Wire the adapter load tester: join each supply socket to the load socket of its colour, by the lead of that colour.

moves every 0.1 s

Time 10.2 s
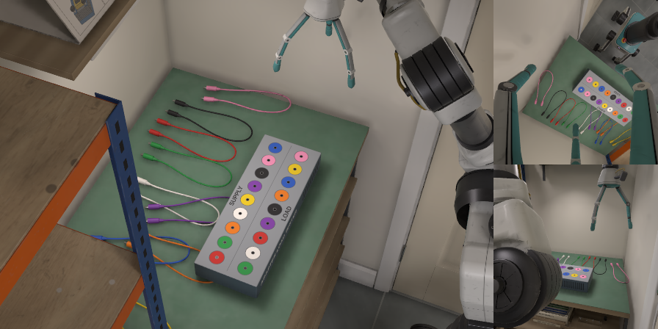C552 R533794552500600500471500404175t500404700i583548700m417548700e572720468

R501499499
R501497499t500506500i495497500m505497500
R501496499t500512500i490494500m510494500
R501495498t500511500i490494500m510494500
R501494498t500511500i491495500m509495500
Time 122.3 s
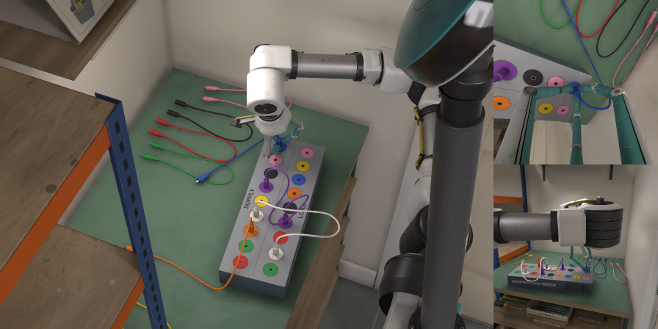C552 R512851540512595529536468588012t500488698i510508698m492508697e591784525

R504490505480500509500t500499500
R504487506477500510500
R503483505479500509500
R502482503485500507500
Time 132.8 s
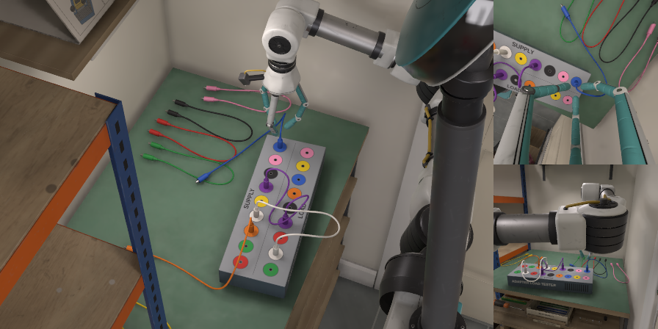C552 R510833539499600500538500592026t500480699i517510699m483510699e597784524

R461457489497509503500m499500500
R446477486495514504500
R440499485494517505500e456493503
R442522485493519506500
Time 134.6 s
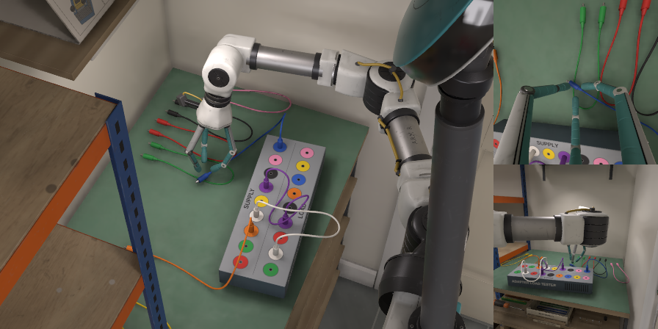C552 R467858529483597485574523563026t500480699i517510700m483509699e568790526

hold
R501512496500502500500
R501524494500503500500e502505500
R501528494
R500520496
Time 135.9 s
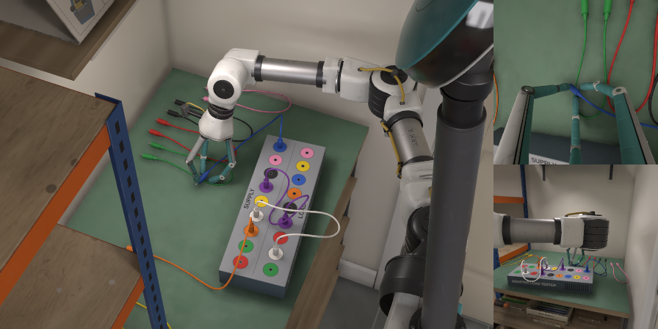C552 R466867526477595481574530560023t500481699i515508699m484509699e571793526

R498505497493500509500i492496497
R499504498493500509500t500505499i494497498m507496498
R499503498493500509500t500504499i494496498
R499502497494500508500m505497498
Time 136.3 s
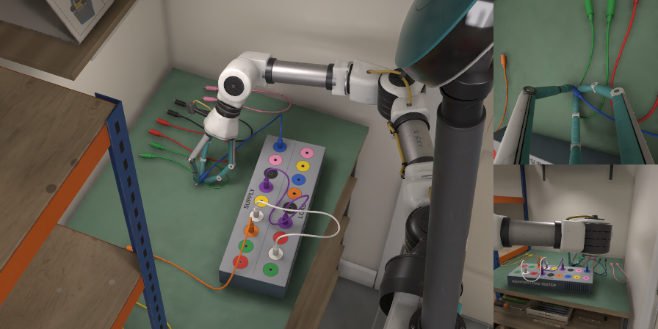C552 R465867525467591474571542557012t500486698i510506698m490506698e576795526

R499499497495500506500t500505499i493495498m506496498
R501494498497500504500t500506499i492495498m507496498
R501484498t500507498i490494497m509495497
R501475498t500508498i489493496m510494497
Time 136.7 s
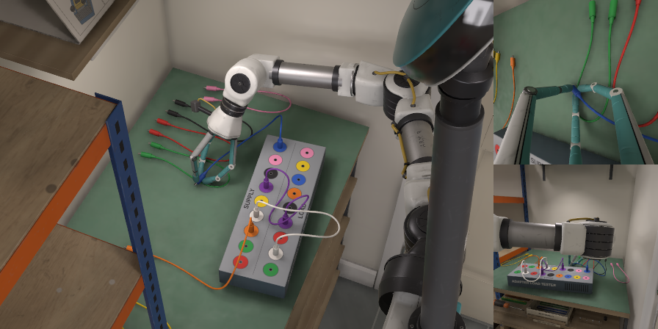C552 R464866525462587469568549555010t500487698i509505698m490505698e579796526

R500477498
Ri490494496
R501496499499500500500
hold
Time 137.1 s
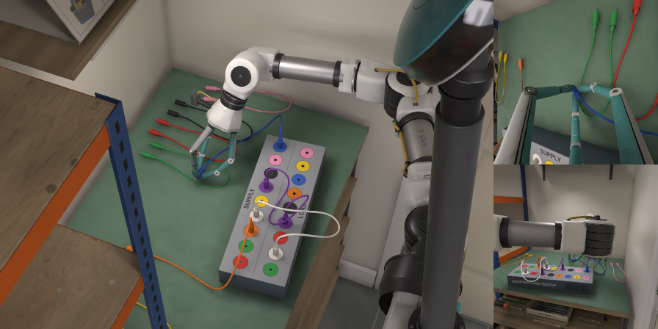C552 R464860525461587469568549555010t500487698i509505698m491505698e579794526

R501498499
hold
hold
R504487498t500510497i487492495m512493495
R508473497500501499500t500516494i480488490m520489490
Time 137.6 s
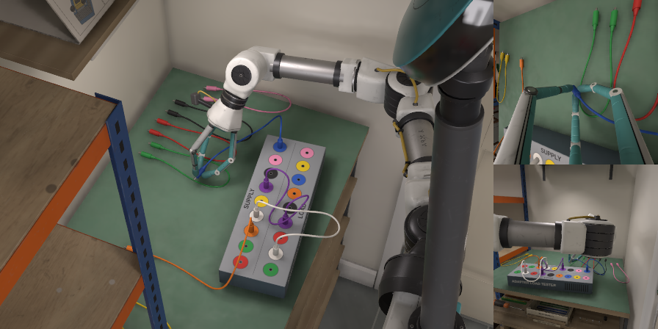C552 R464860525461587469568550554009t500488698i509505698m491505698e580794526

R513453496496509494500t500516494i479487490m521489490
R517440495491519487500t500516494
R519436495487530479500
R521440495485538474500m520488491e488480500
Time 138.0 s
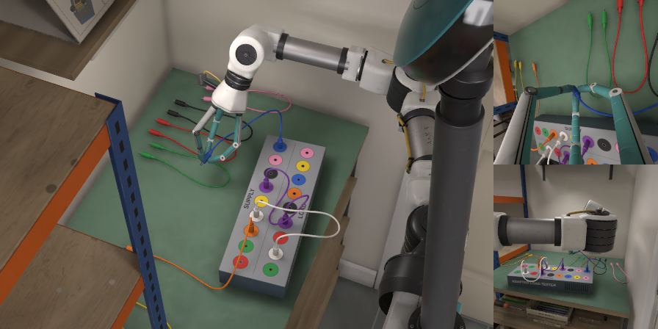C552 R470842524466589468582544536008t500488698i508505698m492505697e581789526

R527450494485542471500i479487490e490480500
R534460493486543470500
R541472492488544470500
R544482491490544470500
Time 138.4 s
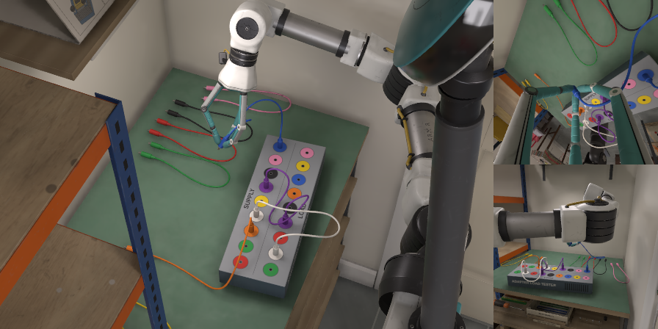C552 R481827522481592466598514483008t500488698i508505698m492504697e580783526

R547491490492544470500
R548496490493544469500
R550498489495544469500t500517494i478487490m521488490
R553500489497545469500
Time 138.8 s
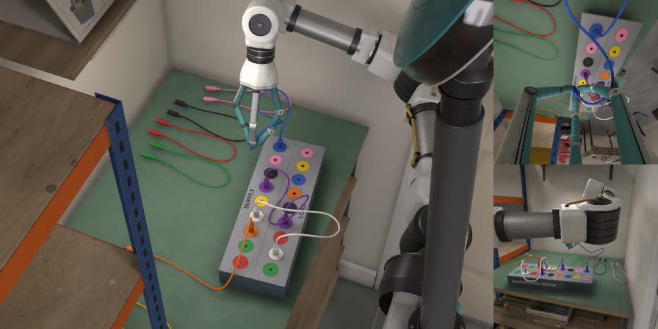C552 R499825519496593464574478436008t500488698i508505698m492504697e586783526

R557506488499544470500
R557516489500540471500
R546530491500527480500
R531539493500514489500
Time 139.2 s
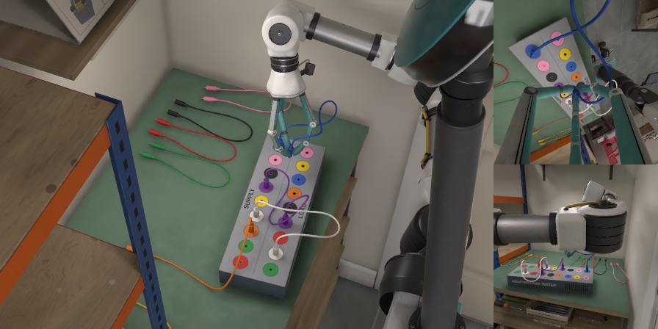C552 R519830515509592462526461412008t500488698i508505698m492505697e597785524

R516539496
R507531497
R502518498
hold
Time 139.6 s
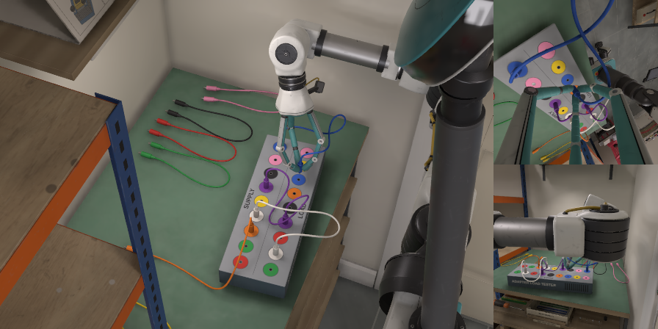C552 R523842514511592461521460411008t500488698i508505698m492505697e602787523

hold
hold
hold
R499507500501500499500
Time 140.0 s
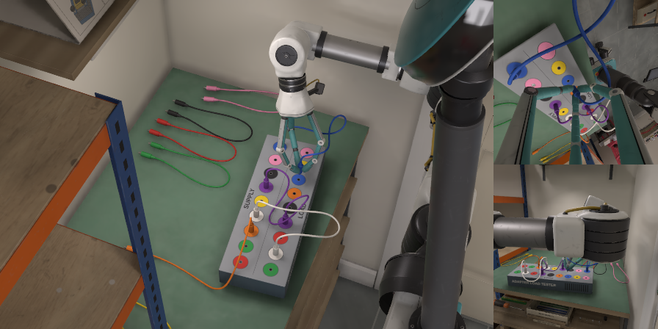C552 R523843515511592462521460411008t500488698i508505698m492505697e602787523

R499514500502500498500
R499518500
R500514499501500499500
R501512499
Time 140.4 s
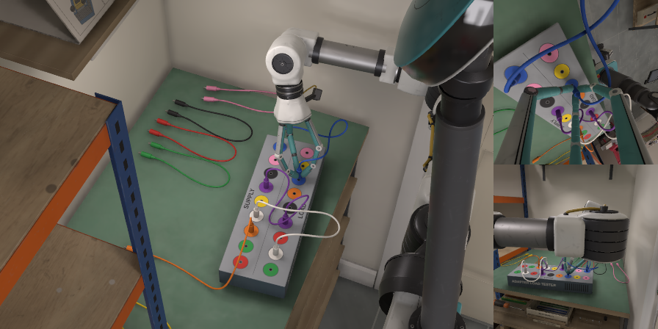C552 R523849515513592463521461410008t500488698i508505698m492505697e601788523

R501511500
R500508500
hold
hold
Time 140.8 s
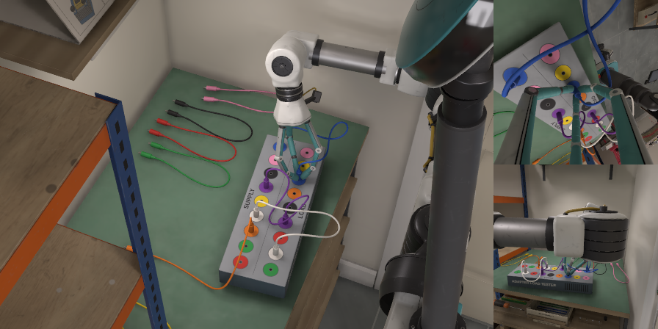C552 R523850515513592463521461410007t500490697i507506698m492506697e601788523

hold
hold
R501501499
R501499499t500513496i482488492m518489493
R501499498502500501500t500508497i488491494m512492495
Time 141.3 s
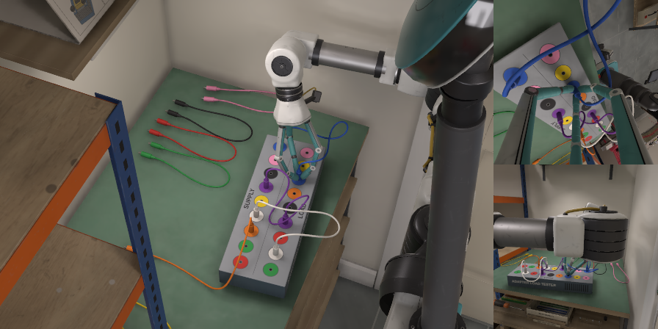C552 R523850515513592463521461410008t500489697i508506698m492506698e601788523

R501499497505500502500t500499500i499498499m501498499
R502497496510500503500t500493502i507502502m493503502
R502495494515500505500t500492502i508503502m492503502
R502491492521501507500i508503502m493503502
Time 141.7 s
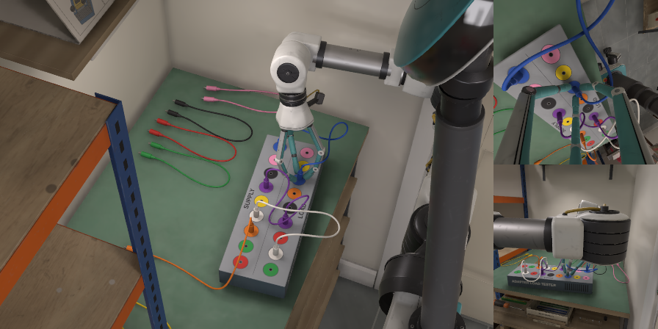C552 R523850515509596475522474406022t500482699i515508700m485508699e604788523

R503487491524501508500i503502500m498501500
R502484492521501507500t500501500
R502484494516500505500t500501500
R501488496508500503500
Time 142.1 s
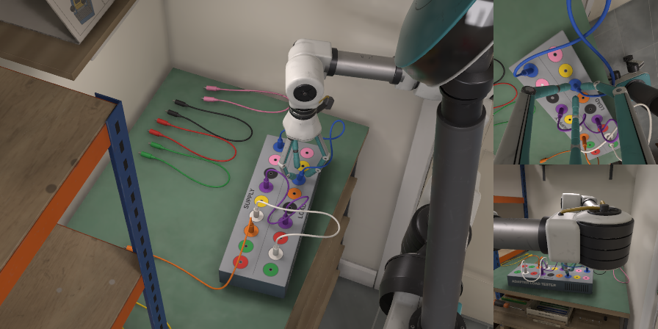C552 R523846515501600499522498403024t500482699i516509699m484509699e610787521

hold
hold
R500498498500500500500
hold
hold
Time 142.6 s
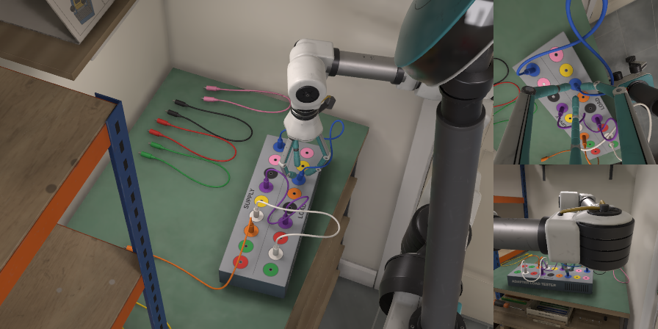C552 R523845514500600500522500403024t500482699i516509699m484509699e610787521

hold
R504498497t500502500i498499500m502499500
R506497496t500505500i496498500m504498500
R506497496i496498500
Rt500505500i496498500m504498500
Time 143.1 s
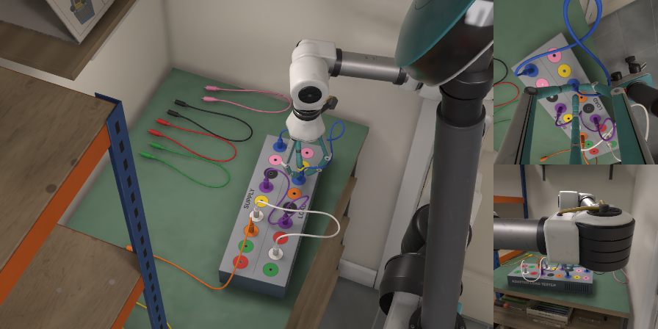C552 R524844514500600500522500403015t500486699i512507699m487507699e612787520

R501499498t500505500i496498500m504498500
Rt500505500i496498500m504498500
R501499498t500505500i496498500m504498500
Rt500505500i496498500m504498500
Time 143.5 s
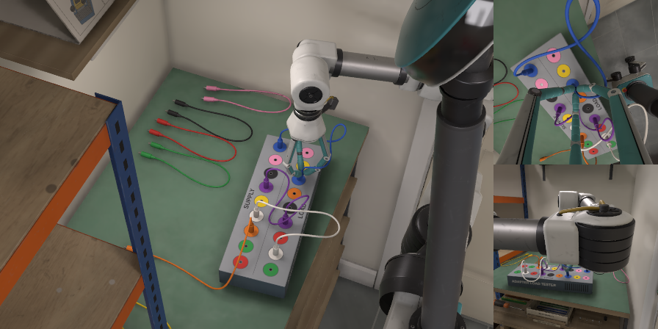C552 R524844514500600500522500403005t500492700i507504699m492505699e612787520

Rt500502499i498499499m502499499
Rt500506498i492495497m508495497
Rt500511496i487492495m513492495
R500499499t500513496i485491494m515491494
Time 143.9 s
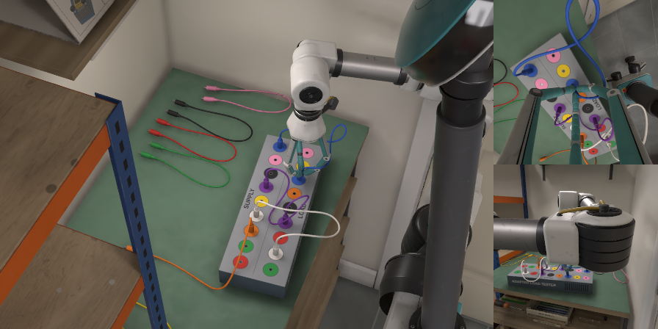C552 R524844514500600500522500403002t500493699i506504700m493504699e612787520

R498501502
R495504504
R495507505
R496511504
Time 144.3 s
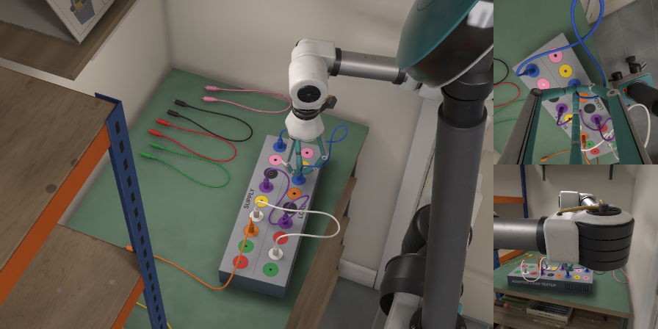C552 R523845515500600500522500402002t500494699i506504700m493504699e611787520

R498515502
R499518500
R500515500
hold
